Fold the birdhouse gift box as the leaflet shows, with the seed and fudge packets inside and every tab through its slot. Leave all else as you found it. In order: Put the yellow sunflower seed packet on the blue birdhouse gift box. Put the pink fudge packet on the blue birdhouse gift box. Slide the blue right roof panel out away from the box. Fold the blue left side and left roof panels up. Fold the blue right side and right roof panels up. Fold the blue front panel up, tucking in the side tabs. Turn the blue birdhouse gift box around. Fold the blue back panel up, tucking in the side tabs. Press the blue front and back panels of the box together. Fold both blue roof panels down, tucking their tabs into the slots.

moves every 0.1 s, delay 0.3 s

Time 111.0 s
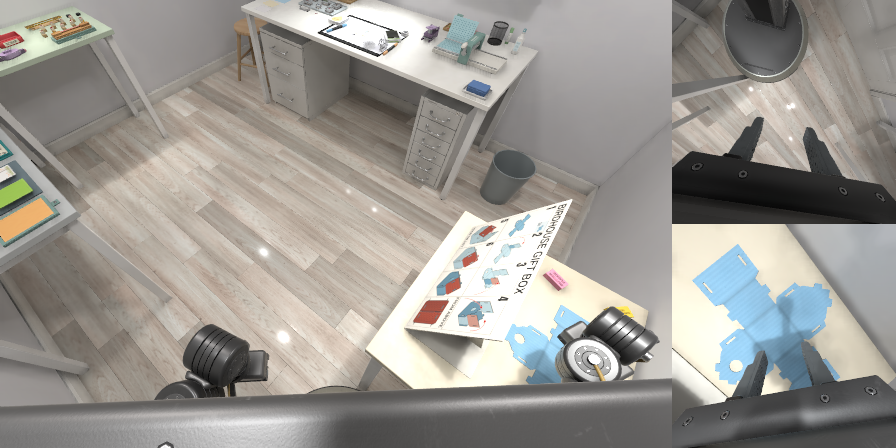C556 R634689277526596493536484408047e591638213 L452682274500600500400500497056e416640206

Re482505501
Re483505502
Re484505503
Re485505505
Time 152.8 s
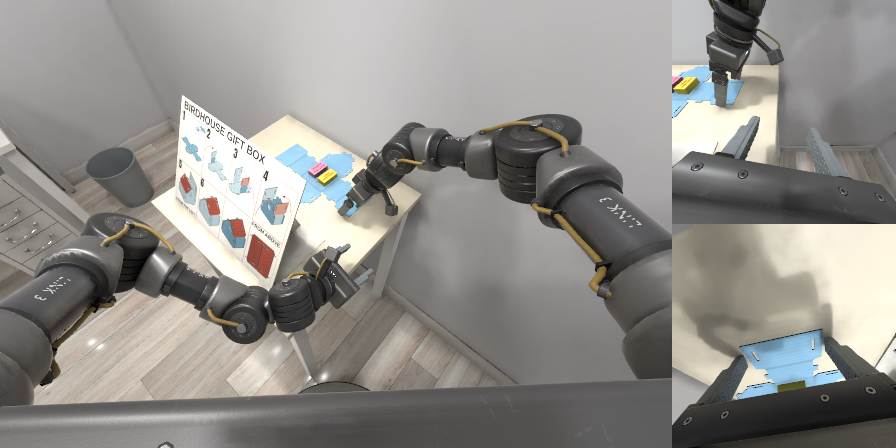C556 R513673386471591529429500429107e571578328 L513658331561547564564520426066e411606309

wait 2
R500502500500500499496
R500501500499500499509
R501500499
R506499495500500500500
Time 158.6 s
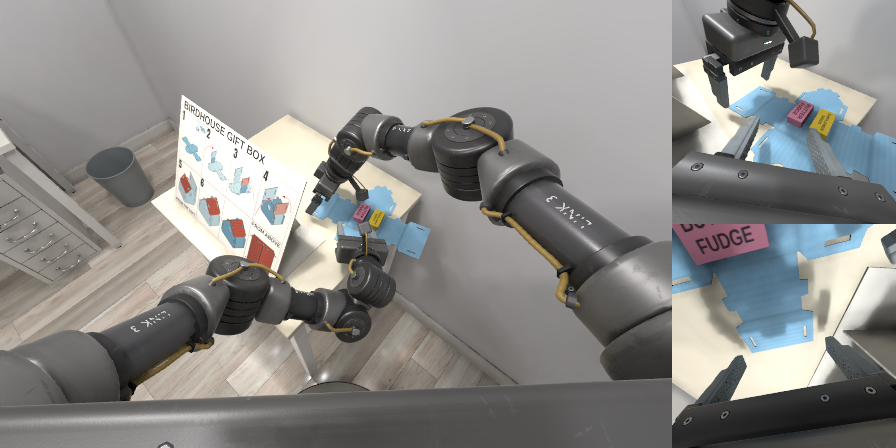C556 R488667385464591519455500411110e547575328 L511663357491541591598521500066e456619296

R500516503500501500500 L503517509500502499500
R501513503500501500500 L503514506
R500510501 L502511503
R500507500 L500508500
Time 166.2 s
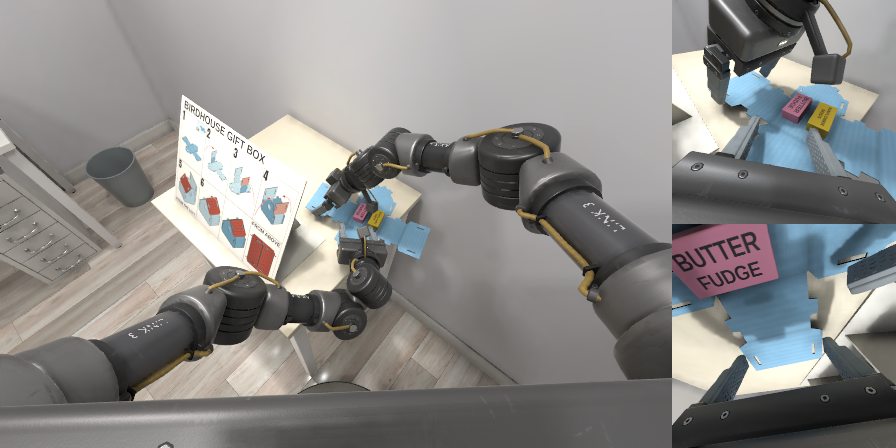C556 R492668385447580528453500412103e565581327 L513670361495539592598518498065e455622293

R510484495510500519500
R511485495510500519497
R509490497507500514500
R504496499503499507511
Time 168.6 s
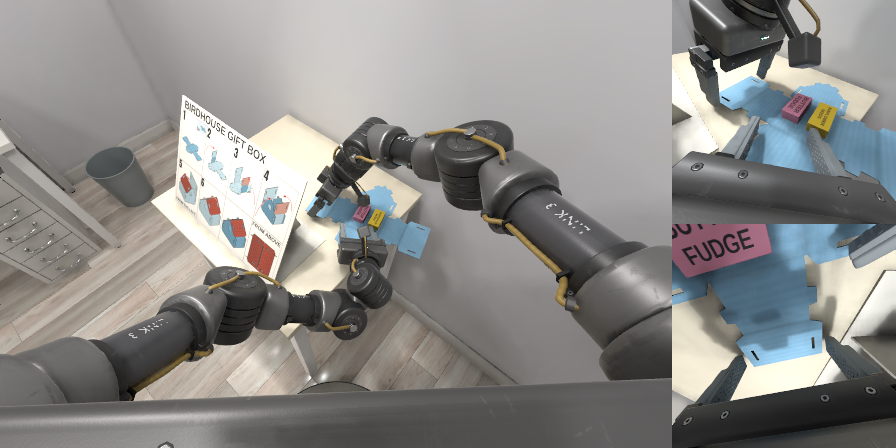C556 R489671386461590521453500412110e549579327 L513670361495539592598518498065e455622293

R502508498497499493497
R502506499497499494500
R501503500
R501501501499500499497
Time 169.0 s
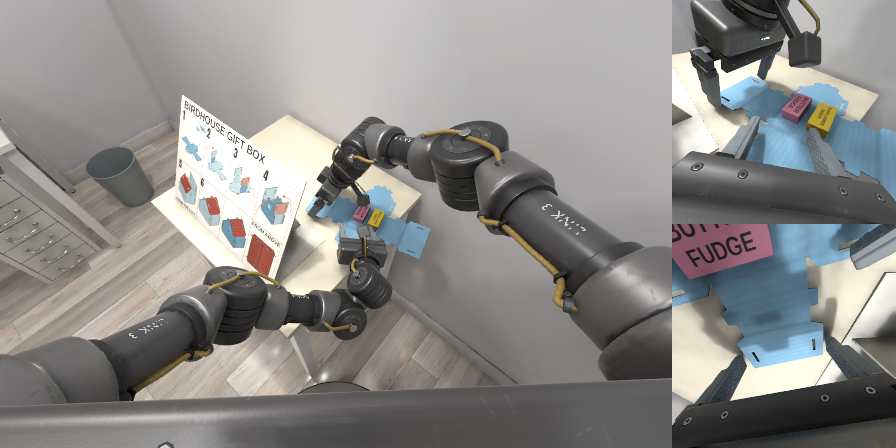C556 R489672386463591519453500411110e547579327 L513670361494539592598518498065e455622293

R500501500500500500500
R500500500500500500497
hold
hold
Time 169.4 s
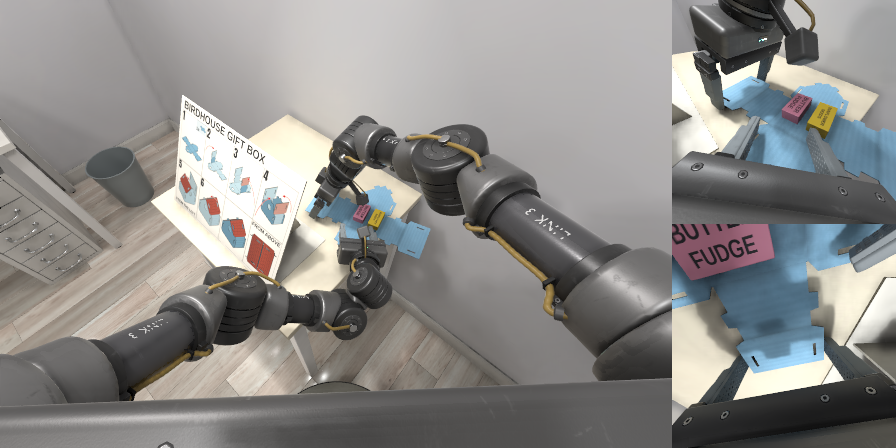C556 R489673386467593517454500411104e541580325 L513670361495539592598518498065e455622293

R500501500500500500496
R500499500500500500509
R501498500
R502494500500501501500
R502490500
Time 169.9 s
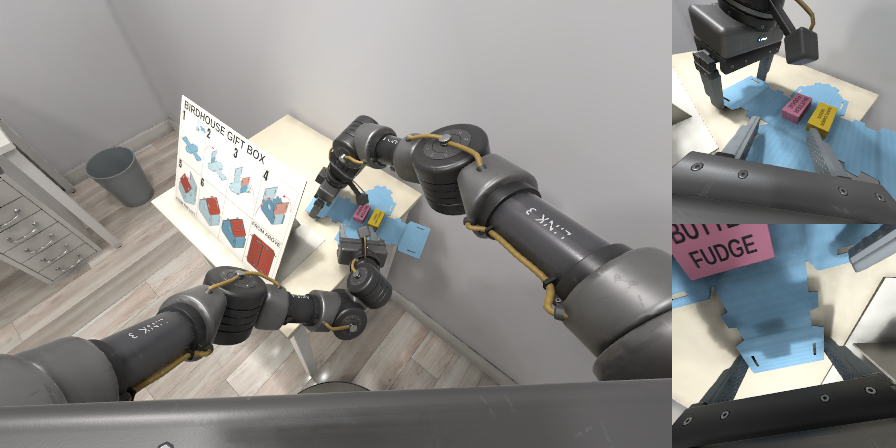C556 R490673386467593517454500411103e541580325 L513670361495539592598518498065e455622293

R504485499501501501500
R505482498501500502500
R507481497501500503500
R509480497501500504509
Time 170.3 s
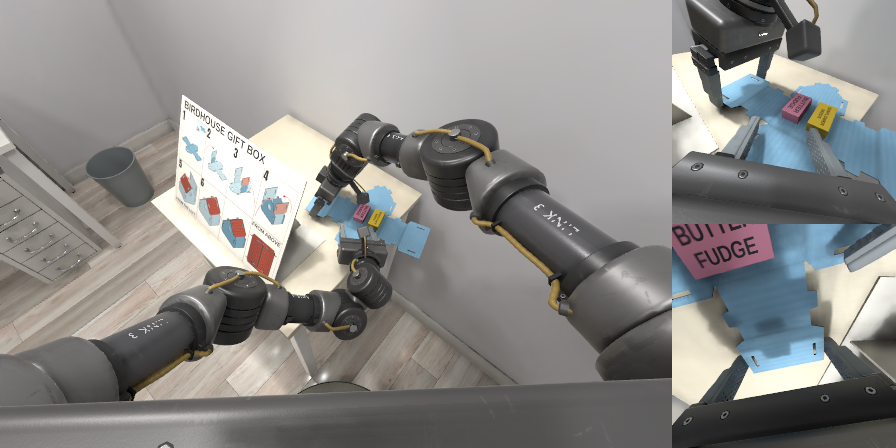C556 R490671386466592518454500411103e545578326 L513670361495539592598518498065e455622293

R512480495502500504500
R514480494503501505500
R517481493503501506500
R518483492503500506500
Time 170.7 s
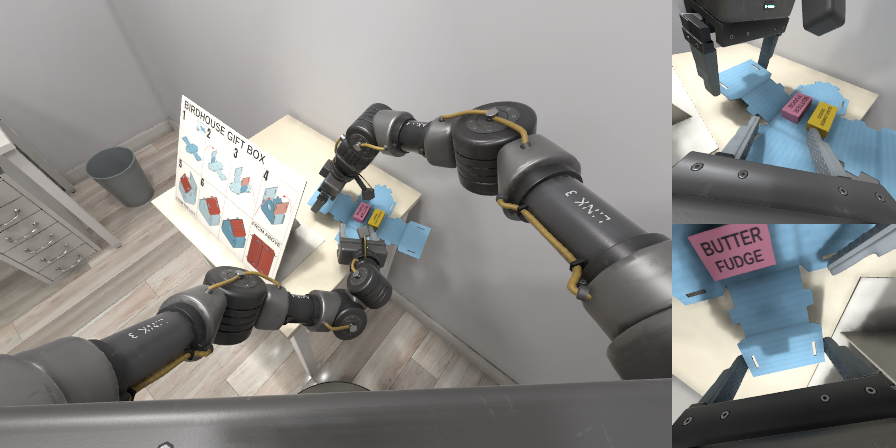C556 R493663384462590520454500411104e559572330 L513670361495539592598518498065e455622293

R519486491503500506500
R519488490503500507500
R520491490503500507500
R521494489503500507500
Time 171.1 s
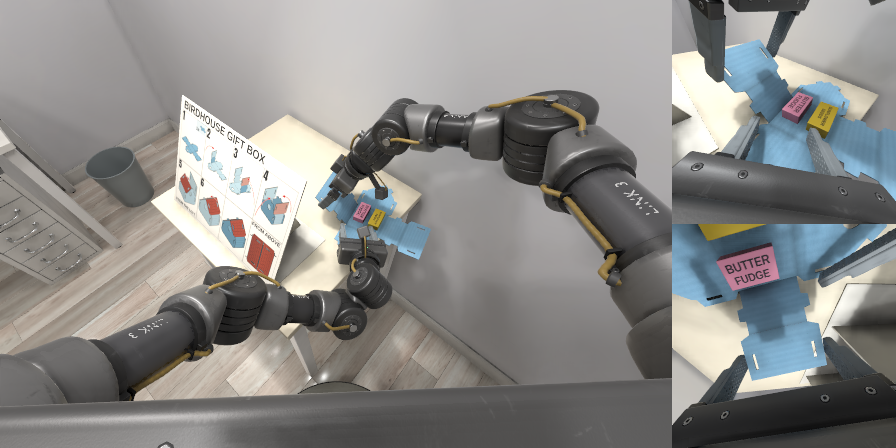C556 R498656382456587523454501411103e572570330 L513670361495539592598518498065e455622293

R520497490502500507500
R519499490502499506500
R517502491502499506500
R514503493502500505500
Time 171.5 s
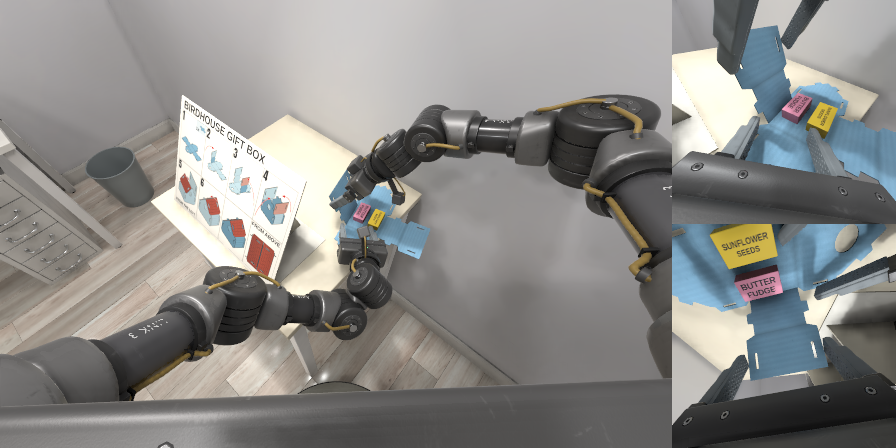C556 R505651378449581528453501412103e589570327 L513670361495539592598518498066e455622293

R510504495501500504500
R505504497
hold
hold
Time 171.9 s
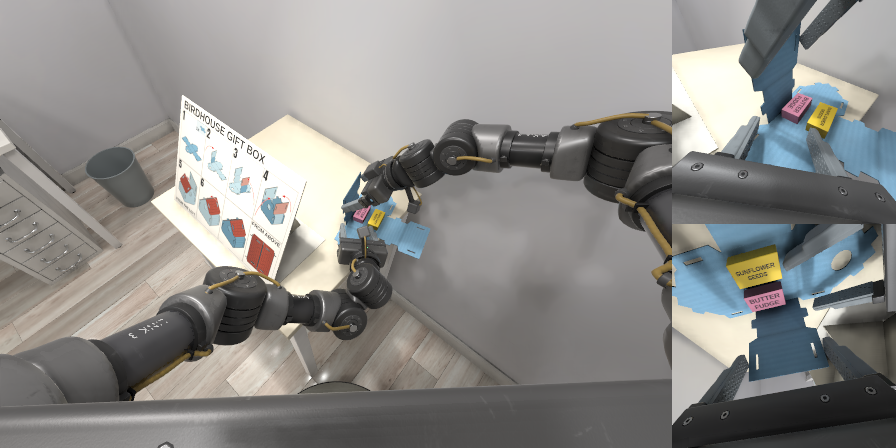C556 R512650374442575531453500412103e600572322 L513670361495539592598518498066e455622293

hold
hold
L498505500498501498500
L498506501498502495500
L498507503498506493500
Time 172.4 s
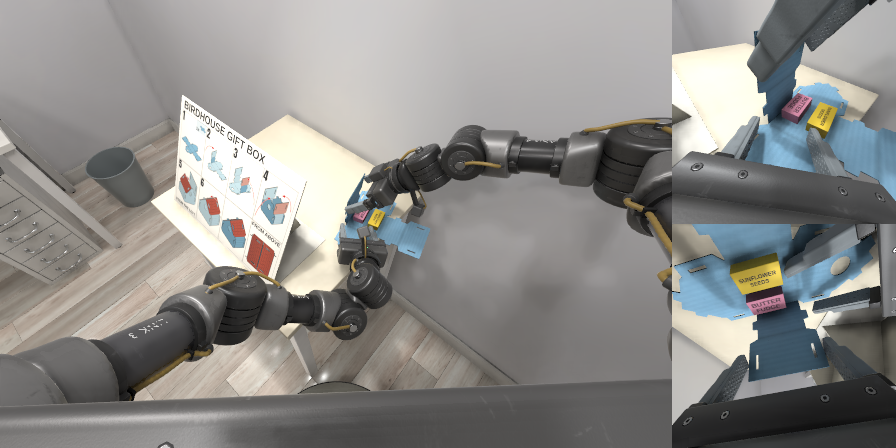C556 R513650374441574532453500412103e602573321 L513670361495539592598518498066e455622293

L498507504498510494500
L499506506498515497500
L500505507499519500500
L501503508499521503500
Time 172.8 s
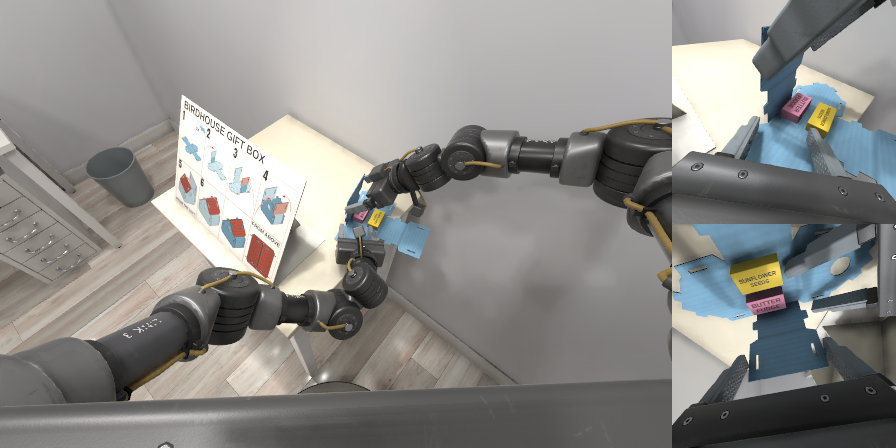C556 R513650374441574532453500412103e602573321 L513671361500540592599512495066e451623293

L502502507500521506500
L502501505501517509500
R500503500 L502501503502512510500
L502501501501506508500
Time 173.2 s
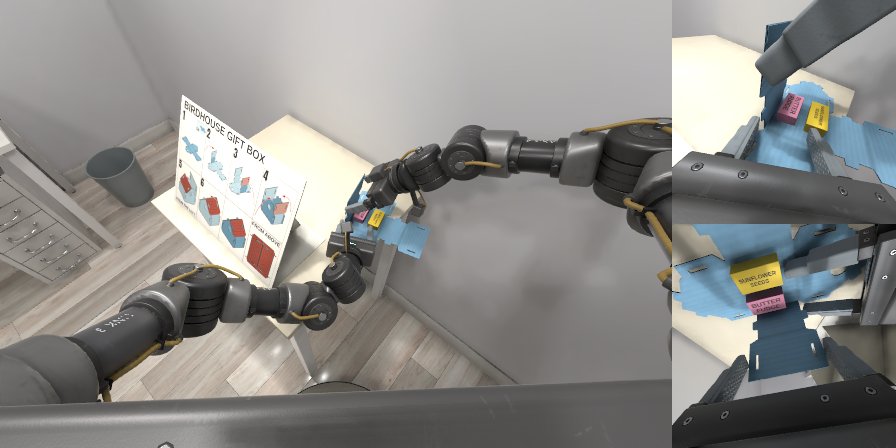C556 R513650374441574532453500412103e602573321 L513671364522540589596508473066e436623296

hold
hold
hold
R499503500500499500510
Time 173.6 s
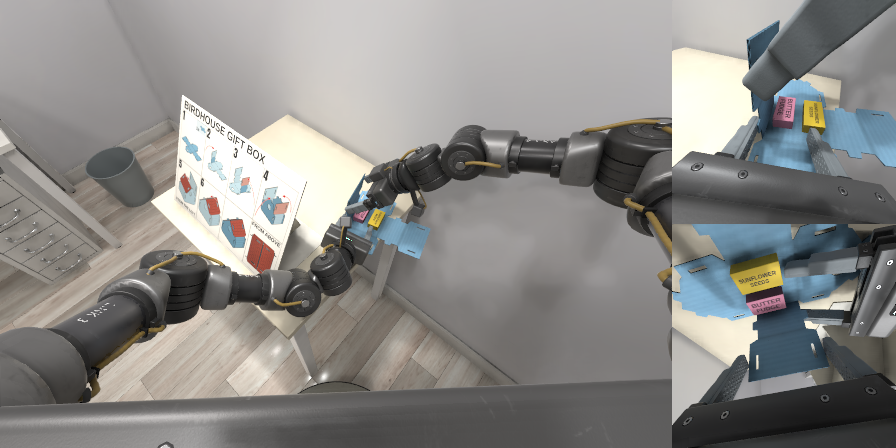C556 R513651373441574532453500412103e603573321 L514670365533540586589518458066e430619300

hold
hold
hold
R505500498499501500500
R516499493
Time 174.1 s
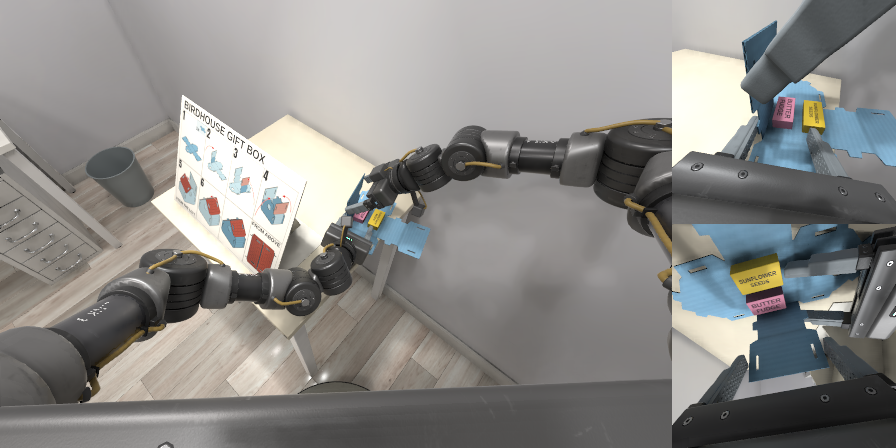C556 R513651373440574531454500411110e603573320 L514670365532540586589519458066e430619300

R528499487495507502500
R535501484489516504500
R536504482482525507500e531501481
R536505482478530508500
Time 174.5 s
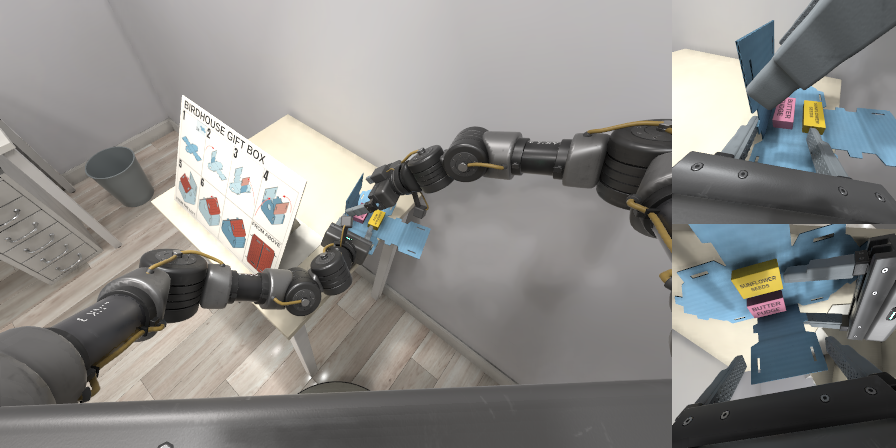C556 R517651371441574531453499412110e608573318 L515670365532540585589518458066e431619300

R535506483477532509500
R535506483477533509500
R533507484476533510500
R530506486476533511500
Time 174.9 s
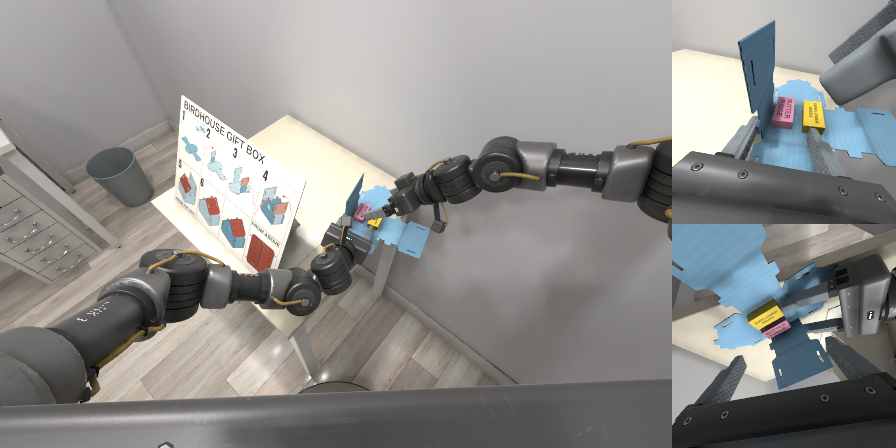C556 R529652365444576533431479430110e616573312 L514670365532540586589519458066e430619300

R524506489476532512500
R518505492477532512500
R514506495478531513500
R512508496480530513500
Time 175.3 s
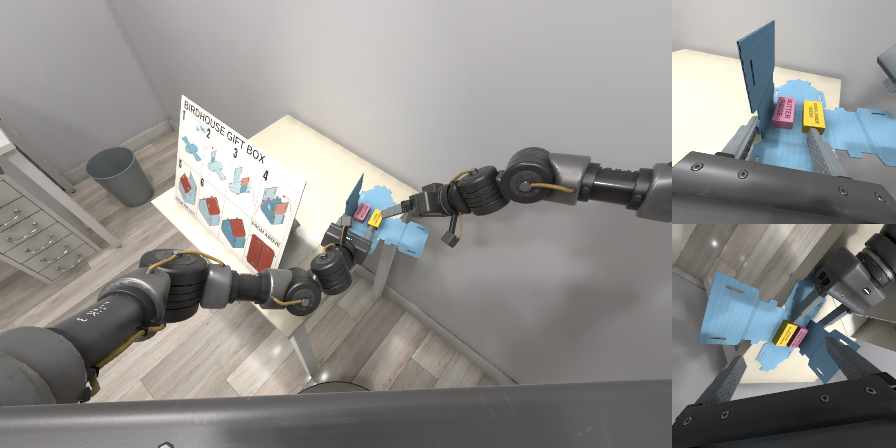C556 R541654359447579533415453476110e626575304 L514670365532540586589519458066e430619300

R513513495485523513500e510507486
R513519494493512511500e510510484
R512519495499505507500e508511485
hold
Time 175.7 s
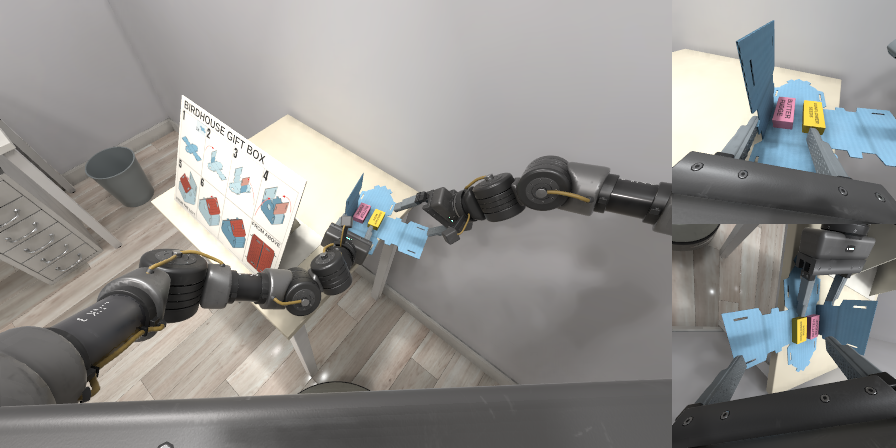C556 R548657356447578532428438531110e631579297 L514670365532540586589519458066e430619300

R502503500501500501500
hold
hold
hold
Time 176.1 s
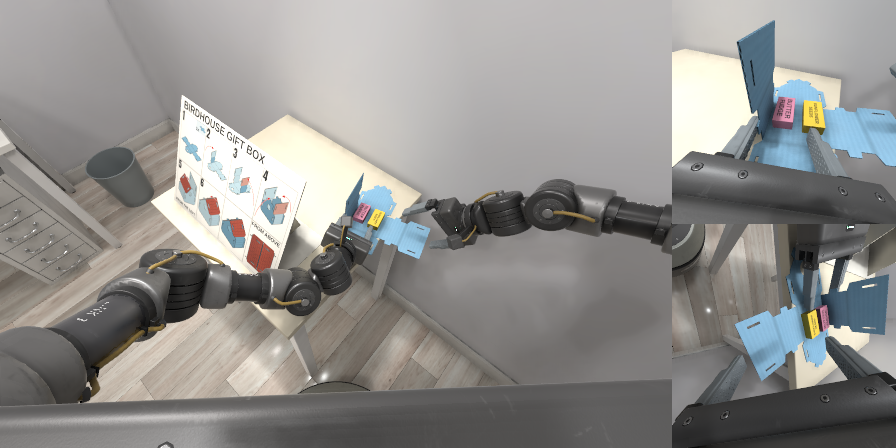C556 R552662354443575534436433538110e633582293 L514670365532541586589519458066e430619300

hold
R499510500500497500500
R496518501500495500500
R490518504499495499500
R484508508499497497500
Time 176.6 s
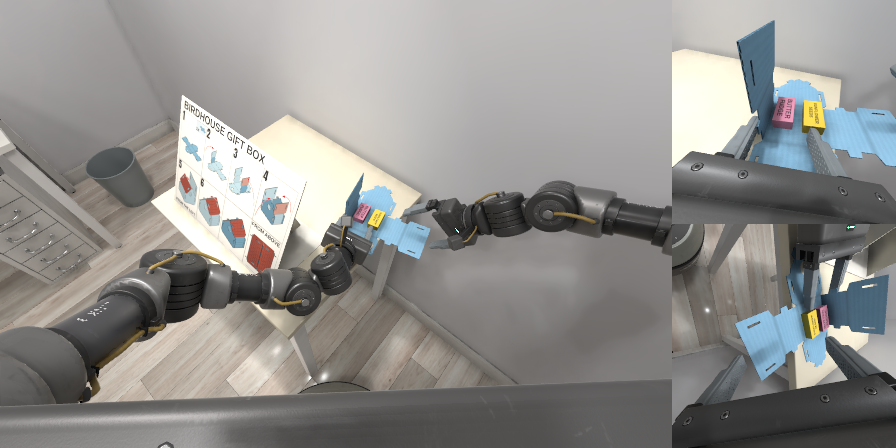C556 R552662354442574534436433537110e633582293 L514670365532540586589519458066e430619300

R483497507496499492500
R486489506494500487500
R489486506492500484500
R489486506492500483500
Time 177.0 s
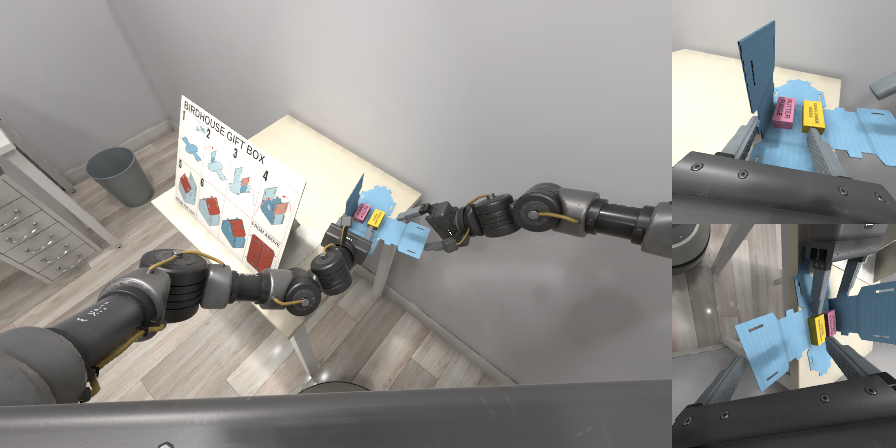C556 R547668356442576529432435534110e627584299 L514670365532541586589519458066e430619300

R486482508492500484500
R482476510492500484500
R477471512495500489500
R474471513
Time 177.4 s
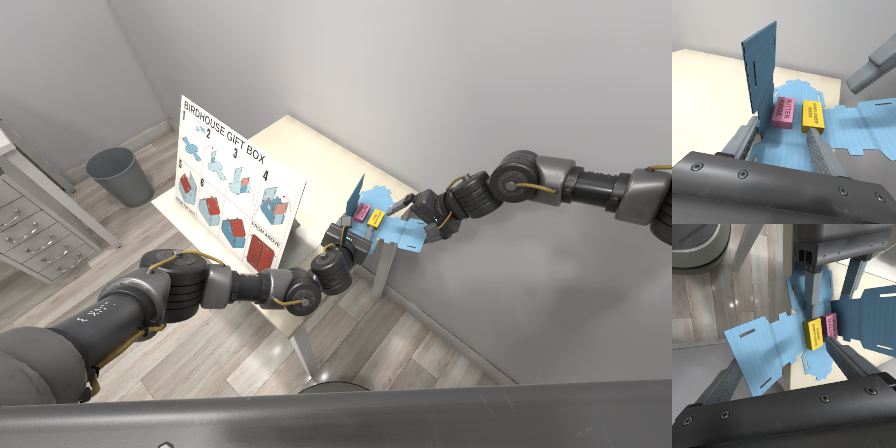C556 R544663357456587522422451540110e620579308 L514670365532540586589519458066e430619300

R471474514499500499500
R469478515
R468484516
R468488516500500499500
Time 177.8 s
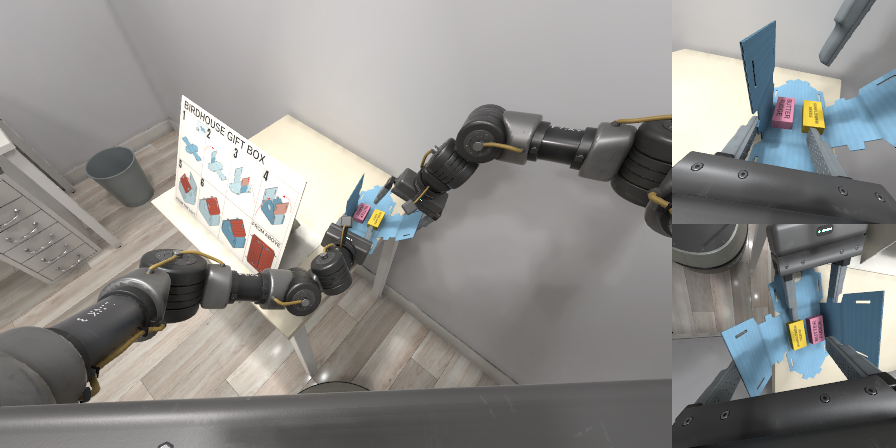C556 R536653361470594516416466543110e607570319 L515670365532540586589519458066e431619300

R473495513498500495500
R480502510495500490500
R489508506493500486500
R496511503493500484495
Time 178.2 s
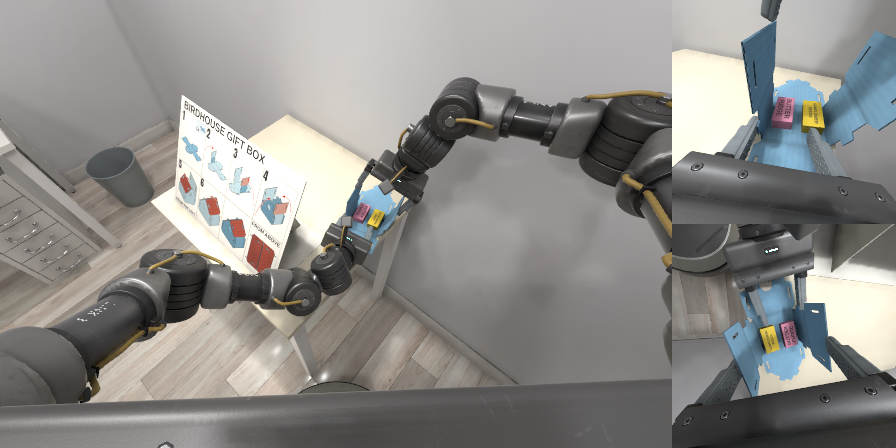C556 R524647367470594515416467543110e595566325 L514670365532540586589519458066e430619300

R502514500493500484500e452493505
R505517497493500486484e456495503
R506518498495500490500e467496501
R504516499497500494500e479499499 L499502499
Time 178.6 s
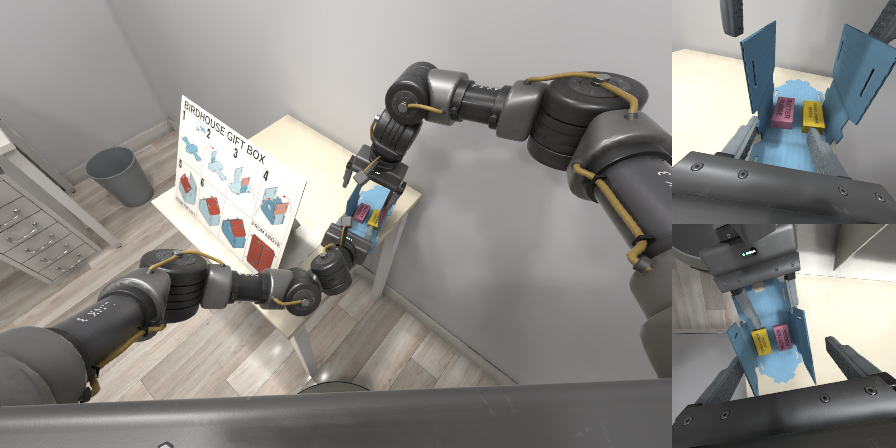C556 R519648370485599507412484545110e576563330 L515670365532540586589519458066e430619300

R503511499e491500500 L495498492
R501507499500500499494 L491493483499500501500
R501510500 L489490472497499499500
R500516500 L489491464495498497460
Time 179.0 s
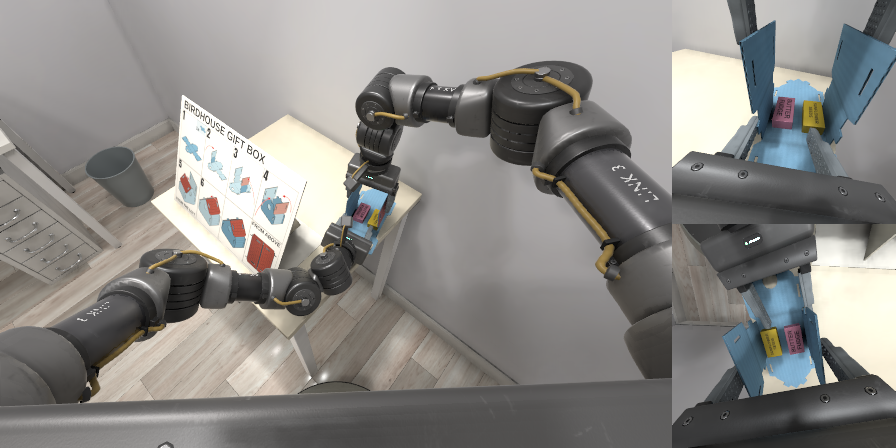C556 R521655369500600500411500545094e561562331 L514670364532541585589519458066e429619300

R500521500 L495497460493499497460
R500521500500499501500 L501502459491501498460
R500516500500493500500 L506505459490502499460
R500507499500487500500 L507506459489502499460
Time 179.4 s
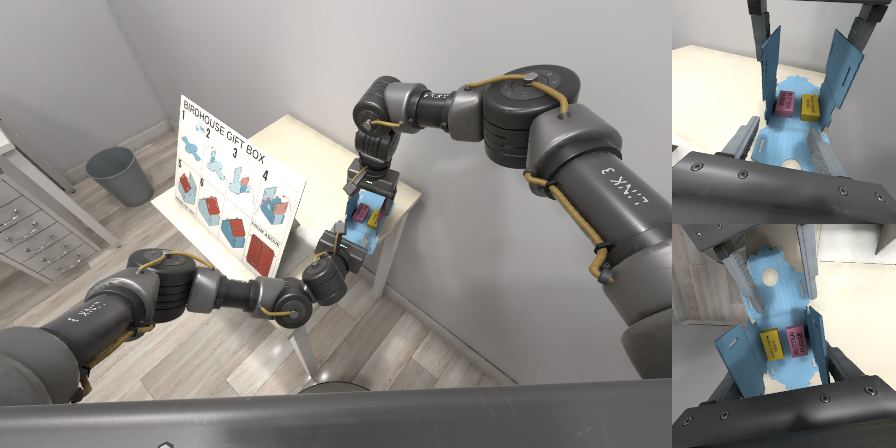C556 R521659369501600500411501545088e560564331 L510667355532543584589516458066e425619300

R499501500500481500500 L508506459489502499500
R499500499500478500500 L507506460490502499500
R499500500500477500500 L507505463491502499500
R500500500500477500500 L506505469492502499500
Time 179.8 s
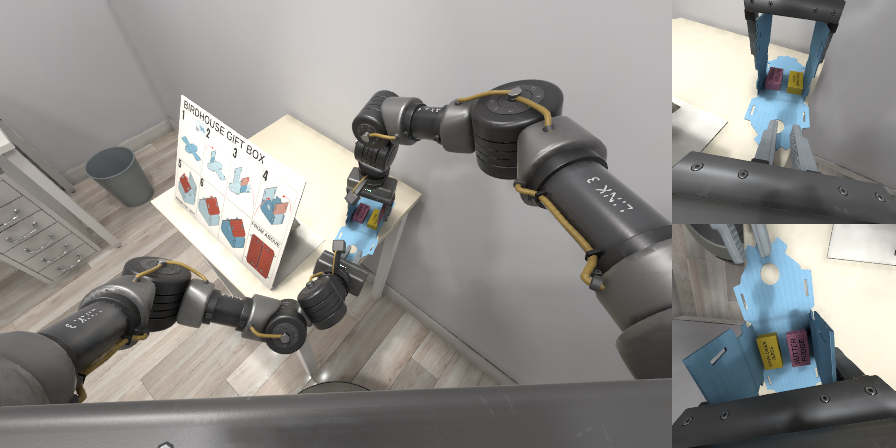C556 R521664369500600500407500538088e559567330 L511668339534553577589509455011e422621297

R500500500500479500500 L504503480
R500500499500481501505 L501501491498501499500
R499500500500488501500 L500500499
R501500500500495500500
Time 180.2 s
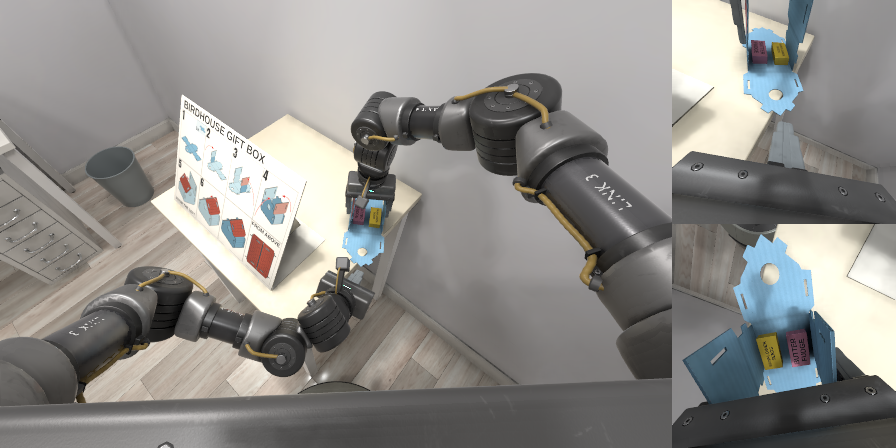C556 R521664369501600500400501509088e558565331 L514670325537562569588502452000e423624294

hold
R500500500 L500500500
hold
hold
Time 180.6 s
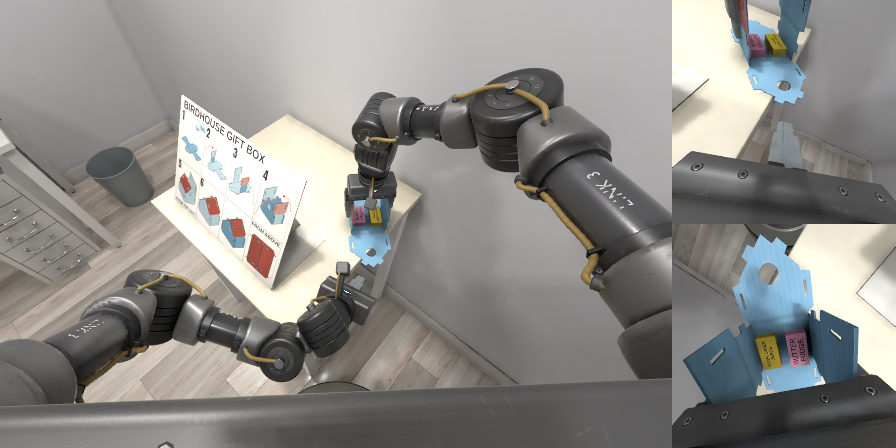C556 R521664369500600500400500491093e558564331 L514670323538563568587500451000e422625293

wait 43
R500501500
R500502500
R500504500
hold
hold
hold
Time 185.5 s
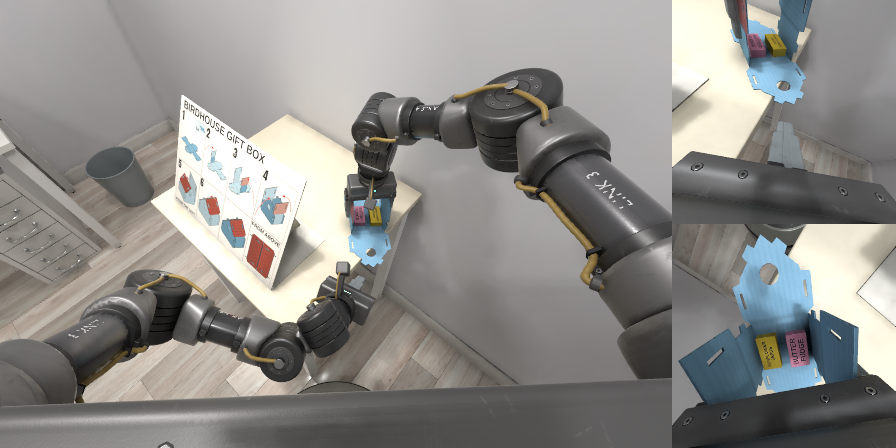C556 R521664369500600500400500492093e558564331 L514670323538563568587500451000e422625293

hold
hold
L500501501
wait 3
L501513505500501500500
L502525510500502500500
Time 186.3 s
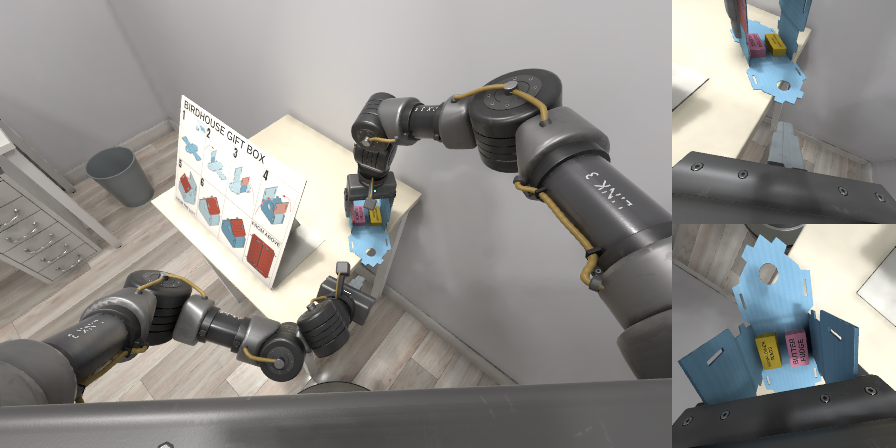C556 R521664369500600500400500492093e558564331 L514671323538563568587500451000e422625293

L507529518499502500500
L514519523
L518503524
L517488521
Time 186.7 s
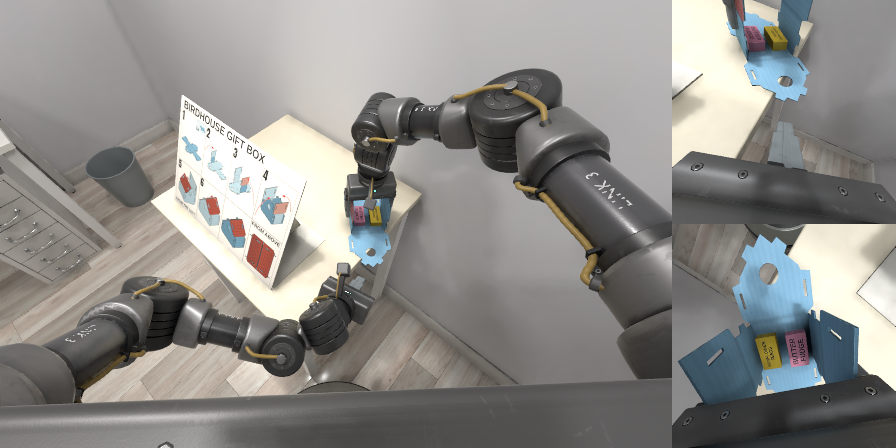C556 R521664369500600500400500492093e558564331 L515676326539563568586500450000e421626291

L512475517500501500500
L507469514501501499500
L502468515503501498500
L500470519504501498500
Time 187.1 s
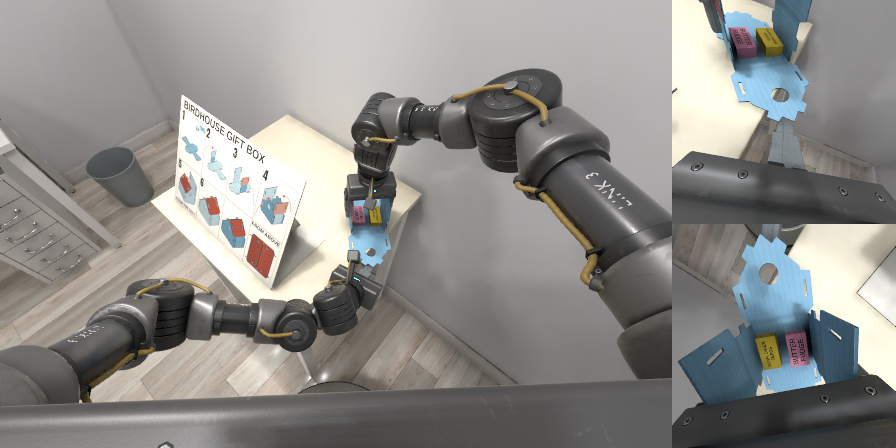C556 R520664369500600500400500492093e558564331 L521677334539563567586500449000e424627291

L499473524504501498500
L498476527503501498500
L498481525
L498487522
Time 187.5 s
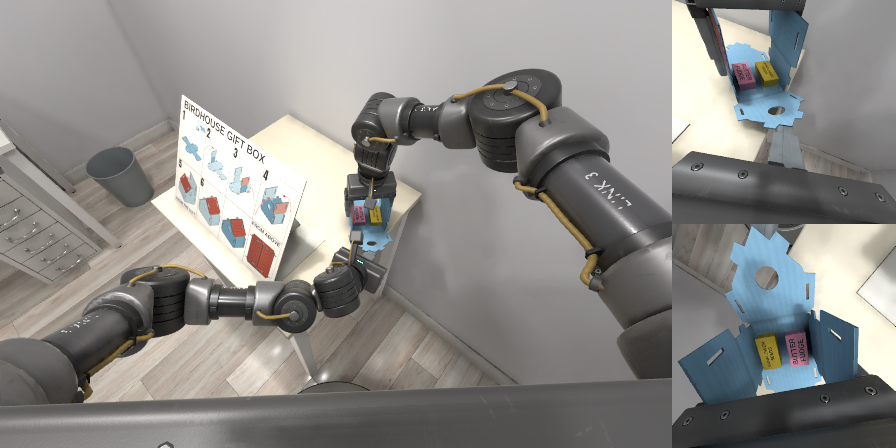C556 R521664369500600500400500492093e558564331 L522665340542560568585500448000e423623295

L499492519
L499495516
L499496514
L499497513
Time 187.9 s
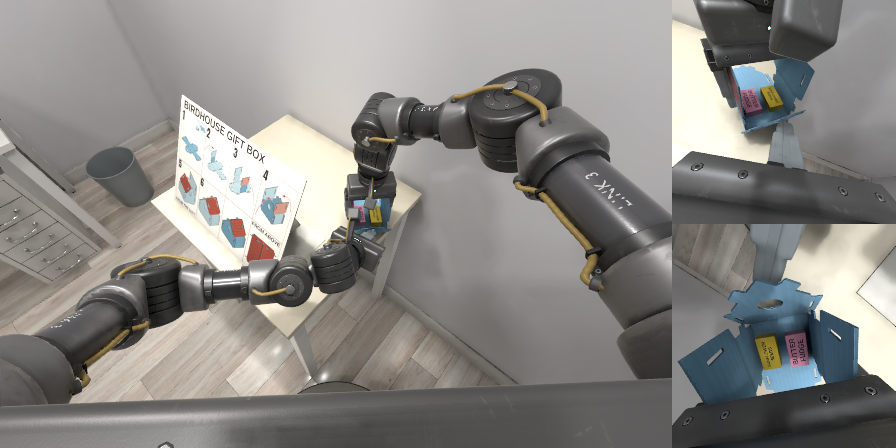C556 R521664369500600500400500492093e558564331 L521658349543558569585500447000e422621298

L499498513
L499499511
L499500509
L500500508
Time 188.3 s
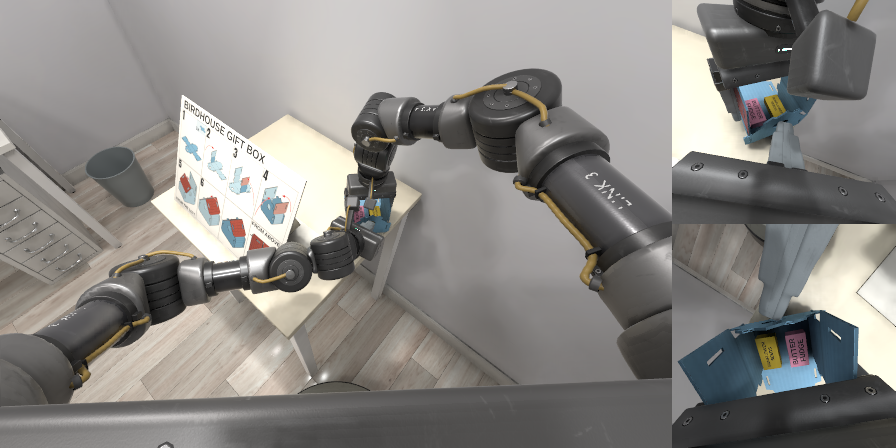C556 R521664369500600500400500492093e558564331 L521656354543558569585500447000e422620299

hold
L500500503
L500500493
L501500484
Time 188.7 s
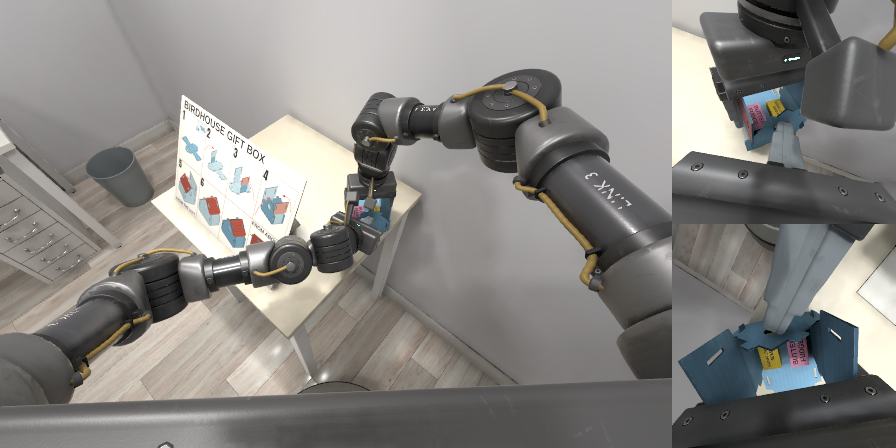C556 R521664370500600500400500492093e558564331 L521656357543558569585500447000e422620299

L501501484
hold
hold
hold
